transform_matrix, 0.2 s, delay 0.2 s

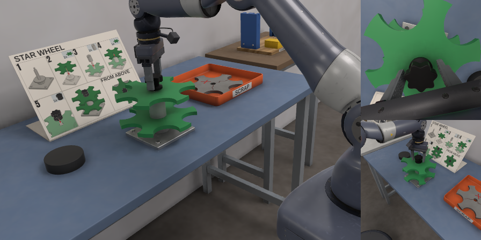R 661 122 174, 0 0 -100, -63 78 0, 63. Base. Camera -202 621 519, 75 -50 -43, -59 -80 -9
matrix: -0.780 -0.626 -0.003 0.661 -0.626 0.780 -0.001 0.122 0.003 0.001 -1.000 0.174; gripper: 0.063
base: 0.000 0.000 0.000

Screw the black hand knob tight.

matrix: 0.001 -1.000 -0.004 0.662 -1.000 -0.001 0.002 0.121 -0.002 0.004 -1.000 0.174
